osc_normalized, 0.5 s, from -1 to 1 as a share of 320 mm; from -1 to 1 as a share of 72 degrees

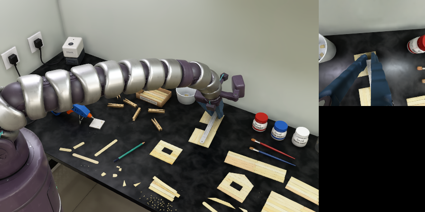R 818 288 773, 35 29 -89, 75 -65 8, 13. Camera 304 -721 1807, 18 72 -67, 97 -25 0

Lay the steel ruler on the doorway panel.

[0.001, 0.002, -0.008, 0.000, 0.000, 0.000, 0.81]
